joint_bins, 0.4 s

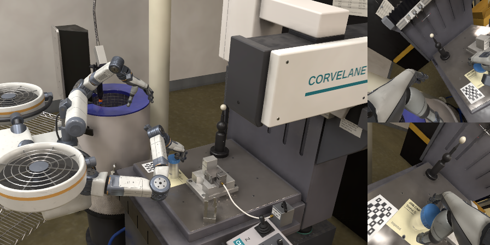R joints 80 28 -61 103 52 -96 55, 502 -49 78, 2 1 -100, 99 13 2, 77, tips 15 0 124, 24 92 126, 6 92 126, -10 41 61, -22 40 55. L joints 130 43 -78 89 92 -105 47, 431 170 302, 0 0 -100, -100 0 0, 96, tips 15 12 123, 21 -106 124, 4 -106 125, -13 -107 122, -28 -104 102. Torso joints 462. Camera -275 -1460 1118, 45 77 -46, 87 -49 4

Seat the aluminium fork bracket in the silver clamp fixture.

151 127 144 116 147 108 117 204 128 128 128 128 128 128 128 128 128 128 128 129 129 128 129 128 128 128 128 128 128 128 255 128 128 128 128 128 128 128 128 128 128 128 128 128 128 128 128
